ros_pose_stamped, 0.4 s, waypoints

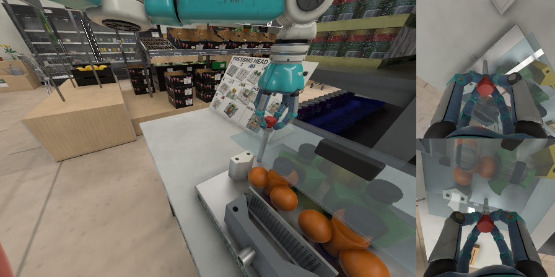R 343 -194 980, -1 0 -100, 51 -86 -1, 22, tips 0 -18 123, 18 0 122, 0 18 123, -18 0 123. L 487 65 978, 0 -1 -100, 89 -45 1, 23, tips 0 18 122, 18 0 123, 0 -19 123, -19 0 123. Base. Head 30 34. Camera 153 44 1131, 72 41 -56, 50 -87 0
right_pose: {position: {x: 0.3428, y: -0.1940, z: 0.9801}, orientation: {x: -0.964, y: -0.265, z: 0.006, w: 0.003}}
right_gripper: {position: 0.0224}
right_thumb: {thumb_x: 0.0000, thumb_y: -0.0180, thumb_z: 0.1227}
right_index: {index_x: 0.0179, index_y: 0.0000, index_z: 0.1223}
right_middle: {middle_x: 0.0000, middle_y: 0.0177, middle_z: 0.1230}
right_ring: {ring_x: -0.0179, ring_y: 0.0000, ring_z: 0.1231}
left_pose: {position: {x: 0.4866, y: 0.0653, z: 0.9780}, orientation: {x: 0.851, y: 0.525, z: -0.002, w: 0.004}}
left_gripper: {position: 0.0229}
left_thumb: {thumb_x: 0.0000, thumb_y: 0.0176, thumb_z: 0.1216}
left_index: {index_x: 0.0175, index_y: 0.0000, index_z: 0.1227}
left_middle: {middle_x: 0.0000, middle_y: -0.0187, middle_z: 0.1227}
left_ring: {ring_x: -0.0186, ring_y: 0.0000, ring_z: 0.1226}
base: {forward: 0.0000, left: 0.0000, turn_left: 0.000}
head: {pan: 0.524, tilt: 0.593}

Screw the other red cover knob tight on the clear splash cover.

right_pose: {position: {x: 0.3433, y: -0.1932, z: 0.9805}, orientation: {x: -0.964, y: -0.265, z: 0.006, w: 0.003}}
right_gripper: {position: 0.0079}
right_thumb: {thumb_x: 0.0000, thumb_y: -0.0060, thumb_z: 0.1169}
right_index: {index_x: 0.0018, index_y: 0.0000, index_z: 0.1140}
right_middle: {middle_x: 0.0000, middle_y: -0.0008, middle_z: 0.1134}
right_ring: {ring_x: 0.0001, ring_y: 0.0000, ring_z: 0.1140}
left_pose: {position: {x: 0.4864, y: 0.0666, z: 0.9789}, orientation: {x: 0.994, y: 0.113, z: -0.001, w: 0.007}}
left_gripper: {position: 0.0079}
left_thumb: {thumb_x: 0.0000, thumb_y: 0.0102, thumb_z: 0.1176}
left_index: {index_x: 0.0017, index_y: 0.0000, index_z: 0.1146}
left_middle: {middle_x: 0.0000, middle_y: -0.0032, middle_z: 0.1147}
left_ring: {ring_x: -0.0021, ring_y: 0.0000, ring_z: 0.1138}
head: {pan: 0.521, tilt: 0.594}
